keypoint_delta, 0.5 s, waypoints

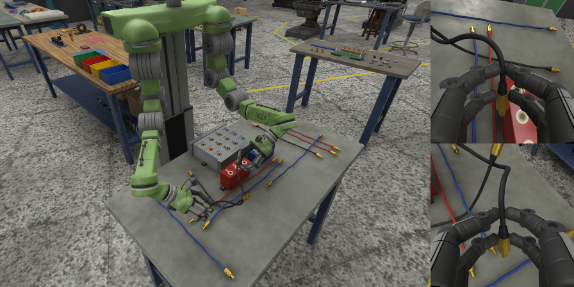R -33 719 566, 74 66 15, 27 -8 -96, 3, tips 19 -9 146, 18 10 146, -18 14 145, -18 -12 145. L 105 703 777, -72 60 -36, -58 -22 78, 2, tips 18 9 146, 18 -9 147, -18 -12 145, -18 14 145. Base. Camera 852, 0 60 80, 100 1 0

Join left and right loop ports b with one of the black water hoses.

R505490507505465548509469559t500545463i500443441m500445448r500553447 L496497524482465494474464500t500455462i500556440m500555446r500445447 B500500500
